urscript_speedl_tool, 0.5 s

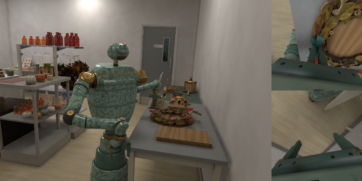R -67 654 1069, 0 100 0, 79 0 61, 110. L 208 563 1894, -6 98 -19, 95 0 -32, 9. Base. Camera 683, 1 22 98, 100 -4 0

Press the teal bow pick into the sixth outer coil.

speedl(in_tool([0.000, 0.000, 0.000, 0.00, 0.00, 0.00]), a=5) # right
rq_move(0) # right
speedl(in_tool([0.005, 0.000, 0.024, 0.01, 0.00, 0.01]), a=5) # left
rq_move(239) # left
set_base([0.000, 0.000, 0.000])
